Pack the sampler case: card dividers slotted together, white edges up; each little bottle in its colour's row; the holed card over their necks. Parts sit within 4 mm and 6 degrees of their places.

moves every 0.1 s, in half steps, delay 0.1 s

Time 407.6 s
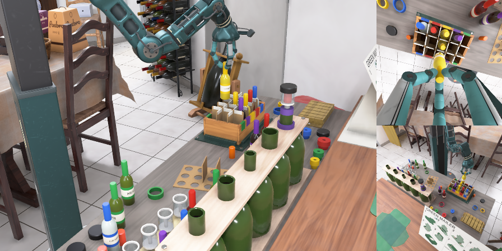C526 R531621618500600500430500429011t500487651i512507651m487507652e464593585

R500498500
hold
R499502502
R499506502
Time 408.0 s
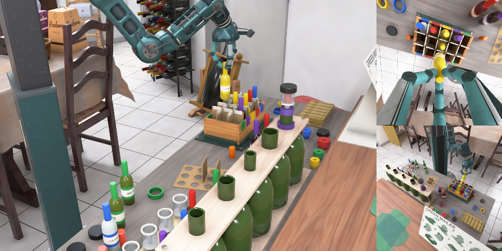C526 R531622618500600500430500429011t500487651i512507651m487507652e463593585

R499512502t500521488i473486481m528484479
R499516502
R499520502
R500524500
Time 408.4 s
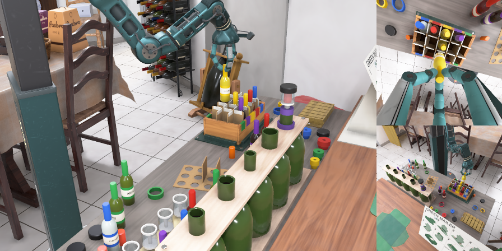C526 R531624618500600500430500429011t500487652i512507651m487507652e462594585

R500536500
R500552500
R500564500
R500572500
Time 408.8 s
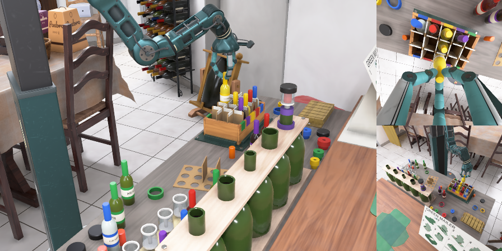C526 R531633618500600500430500429011t500487652i512507651m487507652e460595584

R498570499
R498560499
R498544499t500511495i485492492m515491491
R498530499t500499500i499500500m501500500
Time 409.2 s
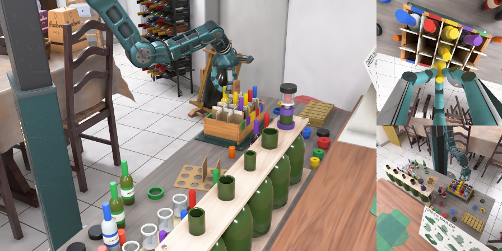C526 R531647618500600500430500429011t500487652i512507651m487507652e458597583

R500514500i501500500m499500500
R500504500t500499500i501501500m499501500
Rt500499499i501501499m499501499
hold
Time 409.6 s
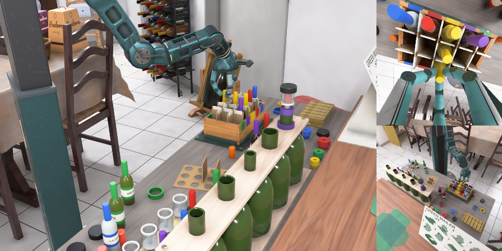C526 R531650618500600500430500429016t500485652i514508652m485509652e457597583

hold
hold
R500484500t500497500i502501500m498501500
R501468498t500496500i503502500m497502500
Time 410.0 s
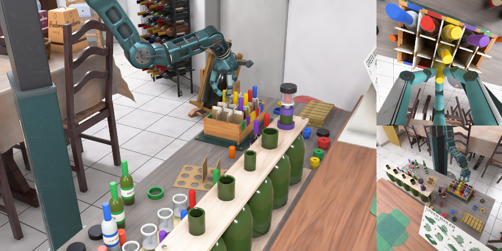C526 R531650618500600500430500429017t500484651i515509651m484509651e457597583

R504450497500502500500t500494501i504502501m496503501
R506444489500506500500i504502501
R509446475500506500500t500497501
R514458457499506502500
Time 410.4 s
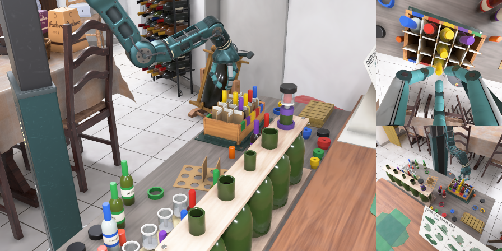C526 R532640617500600500428500430028t500478652i519511652m480511652e458597583

R523474433499508502500t500499500
R528488413500510500500
R533500400500510500500
R535502396500510500500
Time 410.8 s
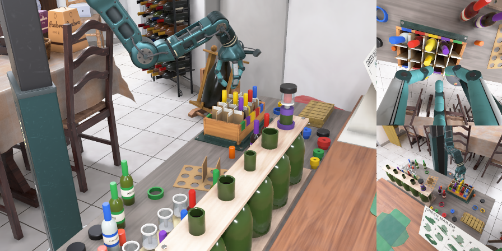C526 R536635602500600500424500435029t500477652i520511652m480512652e461596579

R535502396500512500500
R533504395500512500500
R535504396500510500500
R534502398500510500500
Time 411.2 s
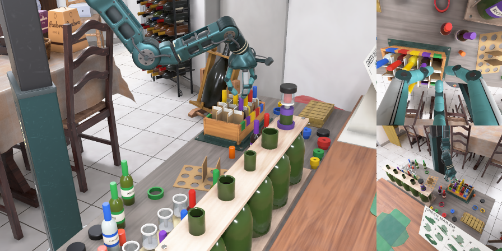C526 R543636581500600501419500441029t500477652i520511652m480512652e465594571

R532502402498510499500
R530508410498510499500
R523520431498508499500
R516530454500506500500
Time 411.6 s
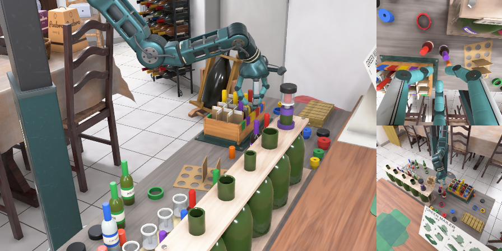C526 R550637561500600500415500447029t500477652i520511652m480512652e470590562

R507534474500504500500
R504530488498504499500
R501518498
R499508502
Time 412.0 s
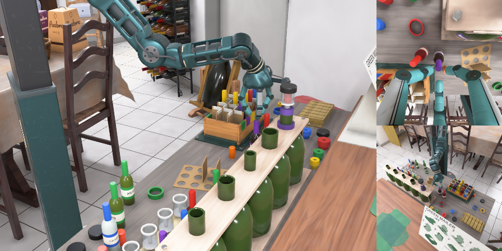C526 R552644557500600500414500449029t500477652i520511652m480512652e472589560

hold
hold
R502512501
R504524500
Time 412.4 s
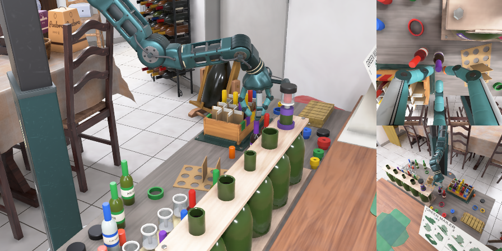C526 R552644557500600500414500449029t500477652i520511652m480512652e471589560

R504532500
R502532501
R500528500
R500520500t500502500i498499500m502499500
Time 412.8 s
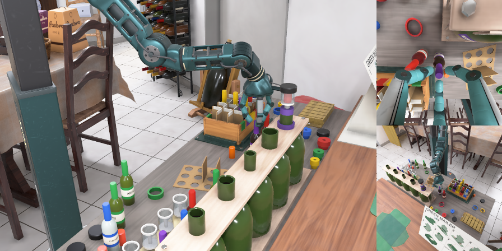C526 R552650557500600500414500449029t500477652i520511652m480512652e472588560

R500512500t500505500i496498500m504498500
hold
Rt500505500i496498500m504498500
R498502499t500504500i496498500m504498500
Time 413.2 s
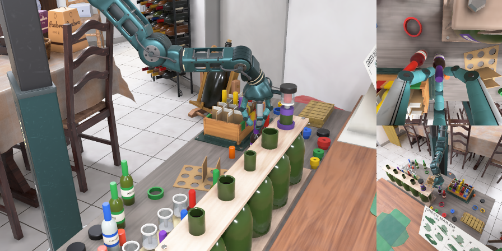C526 R552653557500600500414500449021t500482652i517510652m483510652e472588560

R498504499t500504500i496498500m504498500
Rt500505500i496498500m504497500
Rt500501500i499500500m501500500
Rt500508496i489494494m511493494
Rt500517490i479488486m522487485
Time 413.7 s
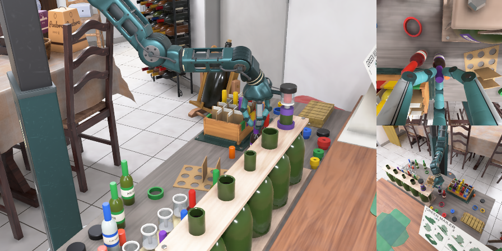C526 R552653557500600500414500449015t500485653i514508653m486508653e472588560

Rt500523486i472484479m528484478
R500500500m528484479
R500488500t500521487i474485480
R500470500
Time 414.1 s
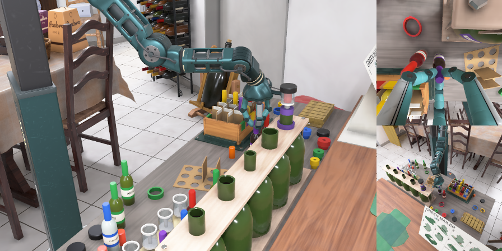C526 R552653557500600500414500449011t500487652i512507651m487507652e472588560

R502446501m527485480
R502428501
R500408500500498500500
R500392500
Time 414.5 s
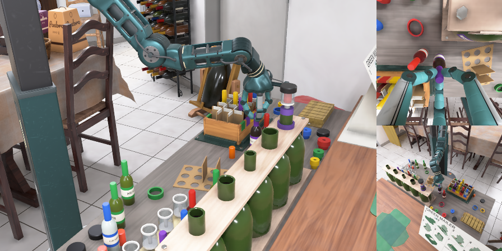C526 R552644557500600500414500449011t500487652i512507651m487507652e472589560

R500386500500496500500
R500388500
R500402504
R496418512501498503500
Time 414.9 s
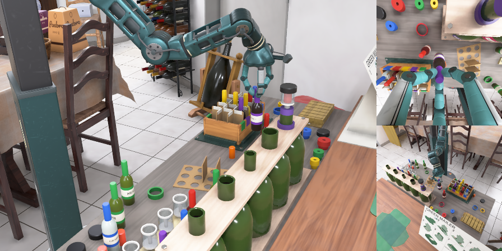C526 R552622557501600500415500447011t500487652i512507651m487507652e475586559

R488442530
R482460550
R472472573500498500500
R465474590
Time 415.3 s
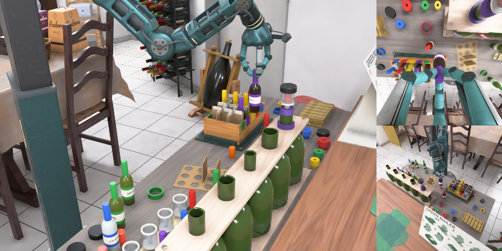C526 R550609562500600500415500447011t500487652i512507651m487507652e478584561

R461476602500498500500
R462474605500496500500
R461474602
R463476598
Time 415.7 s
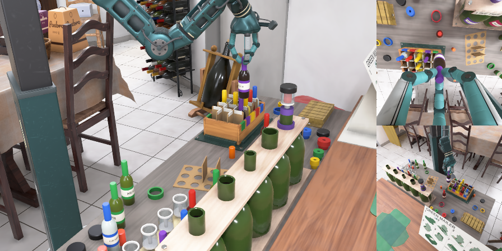C526 R543604582500600500416500445011t500487652i512507651m487507652e475587571

R468480585502498501500
R474488570
R483506545
R489528526
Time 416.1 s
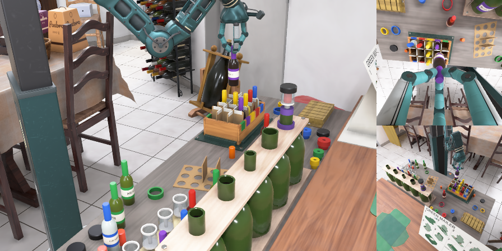C526 R536601601500600500417500444011t500487652i512507651m487507652e473588581

R495556509500498500500
R499574502
R500576500500498500500
R500562500500498500500
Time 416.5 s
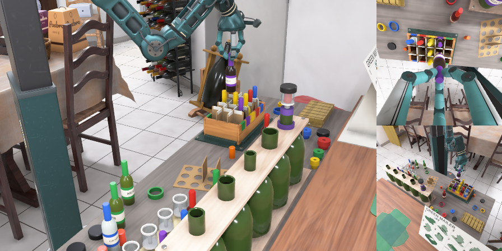C526 R535613603500600500418500443011t500487652i512507651m487507652e466592580

R498542499
R498526499
R500510500
hold
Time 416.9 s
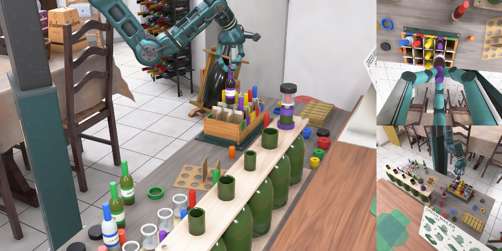C526 R535621603500600500418500442011t500487652i512507651m487507652e464594579

hold
R497508501
R497516501
R497522501
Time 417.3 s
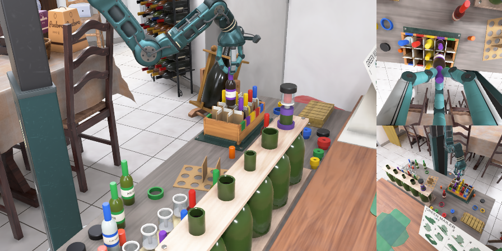C526 R535623603500600500418500442011t500487652i512507651m487507652e463594579

R500524500
R500536500
R500550500
R500566500
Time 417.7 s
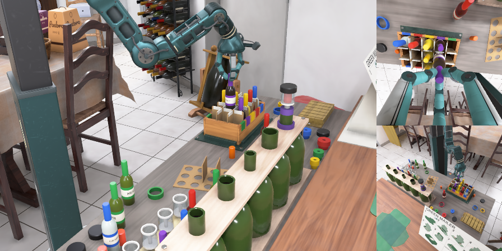C526 R535631603500600500418500442011t500487652i512507651m487507652e460596579

R500578500
R498576499
R498568499t500516491i480489487m521488486
R498546499t500506497i493496496m508495496
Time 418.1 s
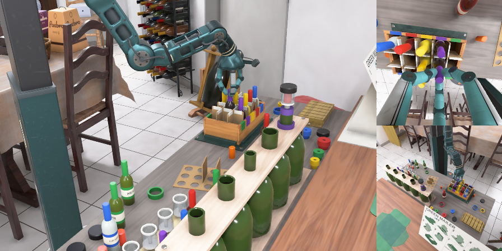C526 R535644603499600500418499442011t500487652i512507651m487507652e457597578

R498528499t500499500i501500500m499500500
R500512500t500499500
Rt500499500i501501500m499501500
hold
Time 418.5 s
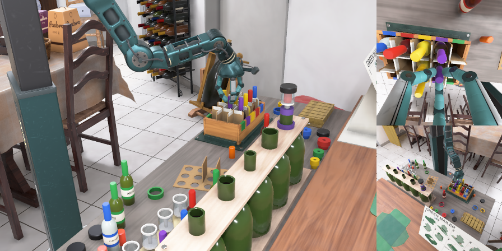C526 R535650603500600500418500442016t500484652i514508652m486508652e456598578

hold
Rt500500499
R500498500t500498499i501501499m499501499
R498484499t500496499i503501499m497502499
R498466499t500498500i502501500m498501500
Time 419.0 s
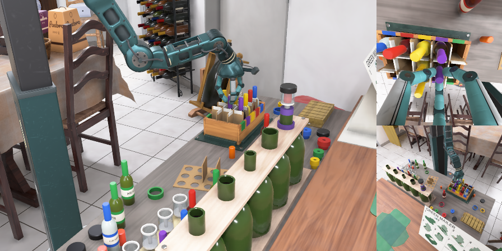C526 R535650603500600500418500442017t500483651i515508652m485509652e456598578

R496448495500506500500t500496501i504502501m496502501
R492438489500512500500t500496501
R478444473500516500500i503502501
R463460455500518500500
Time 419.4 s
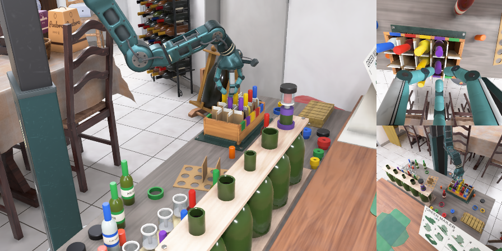C526 R534641602500600500416500446026t500479652i518510652m481511652e456598578

R445480434499522502500
R433492418499526502500
R427500411499528502500
R424502409500530500500
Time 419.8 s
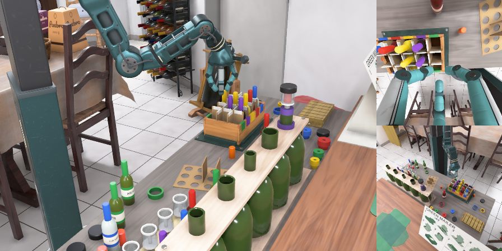C526 R522635588500600500408500461029t500477652i519511652m481511652e443603572

R424502409500530500500
R424502409499528502500
R427502408499528502500
R425502407499528502500
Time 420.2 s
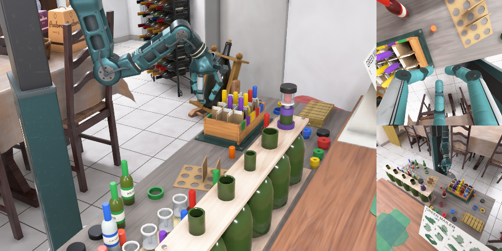C526 R508635571500600501402501479029t500477652i520511652m481511652e431606569

R425502407499528502500
R424502409497528501500
R426502410497528501500
R425502407497530501500
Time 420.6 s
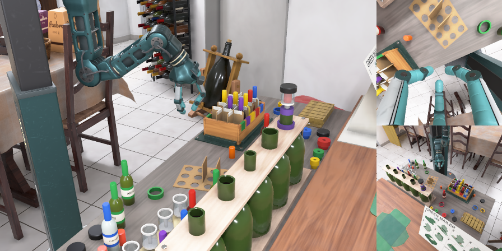C526 R492635552500600501400500499029t500477652i520511652m481511652e418606570

R425502407499530502500
R427502408499528502500
R427502408499528502500
R426502406497528501500
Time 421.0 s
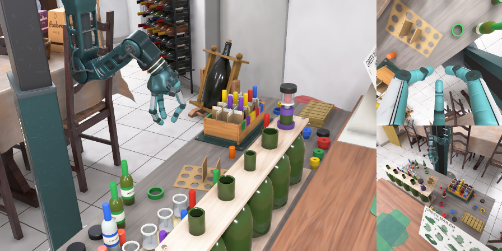C526 R477636534500600501402500519029t500477652i520511652m481511652e413606575

R424502405497528501500
R426502406499528502500
R428502409499528502500
R432504416499526502500
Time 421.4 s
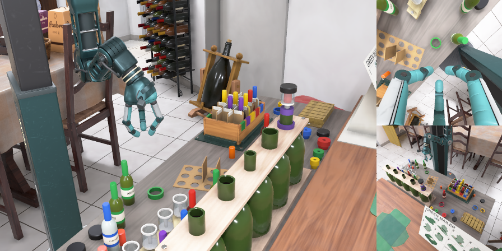C526 R461636515501600500408500539029t500477652i520511652m481511652e417606575

R447516430499522502500
R461530450499518502500
R478536473499512502500
R490534488497510501500
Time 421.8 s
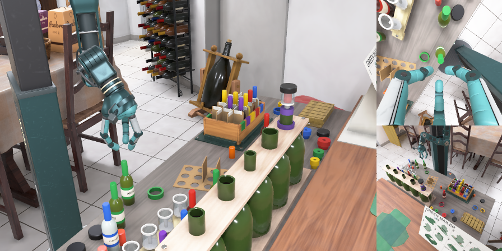C526 R450639501500600501415500553029t500477652i520511652m481511652e420606570

R497522496
hold
R500500500
hold
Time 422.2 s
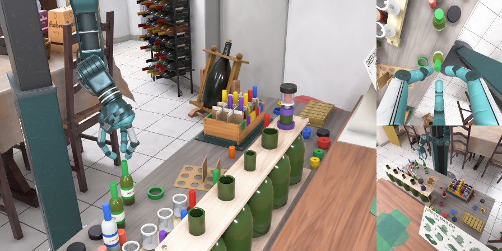C526 R449644499500600500418500557029t500477652i520511652m481511652e420606571

R502502501
R503512499
R505524498
R504532497
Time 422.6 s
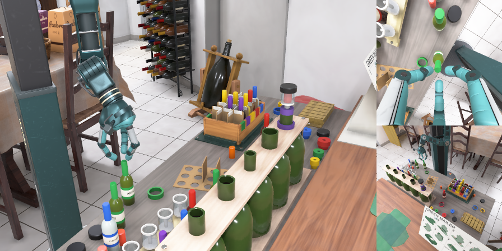C526 R449645499500600500418500557029t500477652i520511652m481511652e420606571

R503532499
R501528498
R500520500500500500500t500502500i498499500m502499500
R500512500t500504500i496498500m504498500
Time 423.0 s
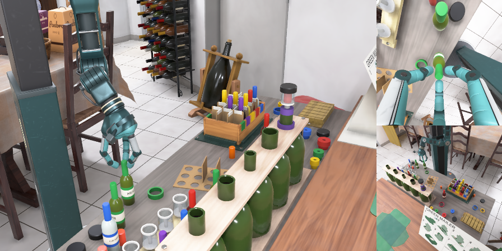C526 R450652499500600500418500557029t500477652i520511652m481511652e420606572

R500506500
Rt500504500i496498500m504498500
R500502500t500504500i496498500m504498500
R500502500t500504500i496498500m504498500
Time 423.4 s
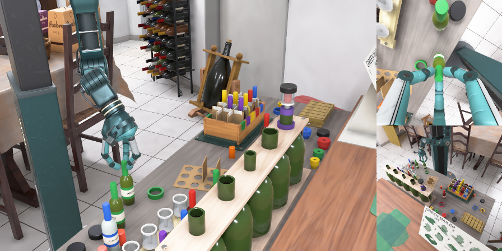C526 R449653499500600500418500557019t500482652i515509652m485509652e420606572

R500502500t500504500i496497500m504497500
R500502500t500501500i499499499m501499499
Rt500508496i488493493m512493493
Rt500517490i478487485m522487485
Rt500522486i472484479m528484479
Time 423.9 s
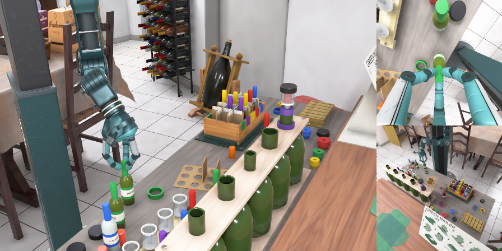C526 R450653499500600500418500557013t500485652i513507652m488507652e420606572

R500498500t500521487
R500484500t500521488m526485480
R502468501500498500500
R505444503500492500500
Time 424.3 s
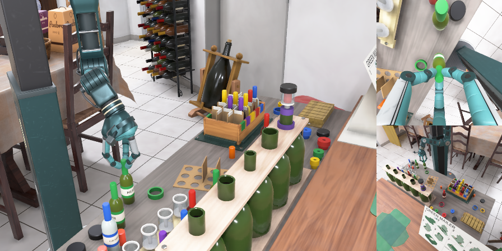C526 R449651499500600500418500557011t500486651i512507652m489507651e420606572

R510428510500484500500
R523420524500480500500
R538424539500476500500
R557440558502474501500
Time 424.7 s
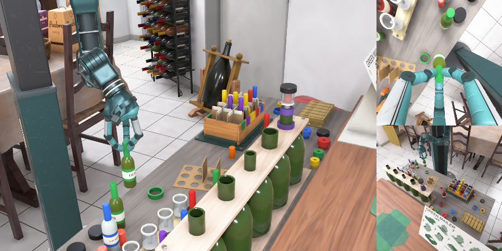C526 R453637502500600499412500547011t500486651i512507652m489507651e420606569

R570458572502474501500
R579472581503474499500
R583480583501474498500
R583484583501472498500
